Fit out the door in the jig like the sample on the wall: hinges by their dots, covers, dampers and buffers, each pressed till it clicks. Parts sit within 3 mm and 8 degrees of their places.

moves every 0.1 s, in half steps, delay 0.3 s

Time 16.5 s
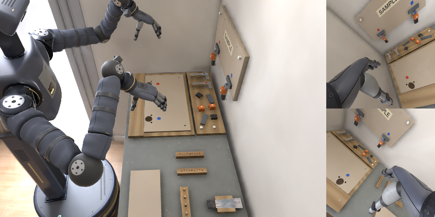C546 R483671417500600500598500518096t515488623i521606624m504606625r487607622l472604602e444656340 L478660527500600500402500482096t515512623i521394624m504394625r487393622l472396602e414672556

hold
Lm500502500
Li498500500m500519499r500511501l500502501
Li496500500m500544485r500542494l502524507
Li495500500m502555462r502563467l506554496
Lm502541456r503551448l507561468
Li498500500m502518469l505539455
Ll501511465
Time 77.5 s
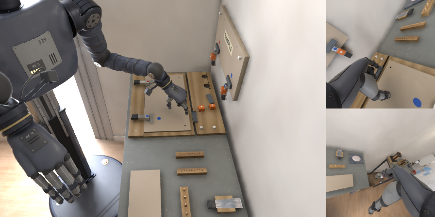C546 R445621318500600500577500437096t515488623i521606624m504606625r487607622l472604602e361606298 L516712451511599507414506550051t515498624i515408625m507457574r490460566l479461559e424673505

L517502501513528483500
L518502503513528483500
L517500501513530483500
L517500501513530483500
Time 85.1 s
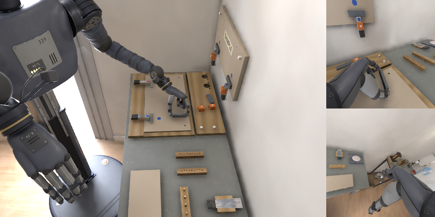C546 R445621318500600500577500437096t515488623i521606624m504606625r487607622l472604602e361606298 L516718451503579439401512511042t514492625i515414625m507455562r490458556l478458551e422664520

L498520501
L500514500498498501500
hold
L500502500
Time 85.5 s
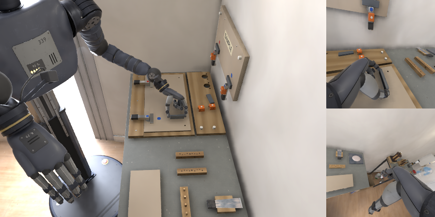C546 R445621318500600500577500437096t515488623i521606624m504606625r487607622l472604602e361606298 L514721451503570429400501497042t514492625i515414625m507455562r490458556l478458551e419666517

hold
Lt500485499i502515499r500499500
Lt500493500i501507500
Lt500501500i499500500r500501500
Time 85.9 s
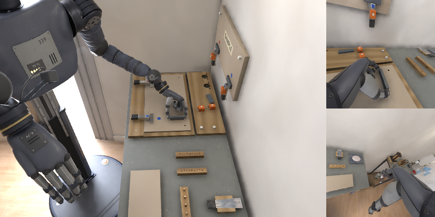C546 R445621318500600500577500437096t515488623i521606624m504606625r487607622l472604602e361606298 L514722451503570429400500496042t515492625i515415625m507455562r490458556l478458551e419666516

L500500500t500502500i499498500r500501500
Lt500503500i500497500
Lt500503500i500497500
Lt500508500i500492500m500501503r500501502l500501502
Lt500508500i500492500m500502507r500501503l500501503
Lm500502508r500501507l501502506
Lt500503500m500501507l501501503
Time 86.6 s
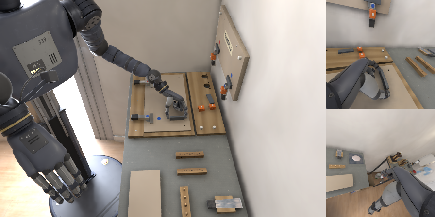C546 R445621318500600500577500437096t515488623i521606624m504606625r487607622l472604602e361606298 L514722451503570429400500496048t515496625i515410625m507455562r490458556l478458551e419666516

Lm500499505r500500504
Lr500500502l500500502
Lr500500502
L499498498506502501500m500500501r500500502
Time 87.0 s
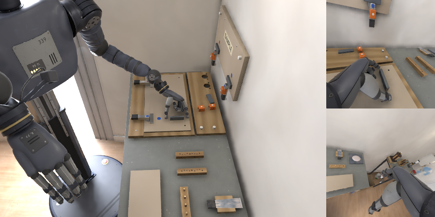C546 R445621318500600500577500437096t515488623i521606624m504606625r487607622l472604602e361606298 L514722451503570429400500496058t515503625i515403625m507457571r490460562l478460556e419666516

L500496496514502500500l500500502
L500496496524500501500r500500501
L499498494532500501500
L500498493534500502500l501501501
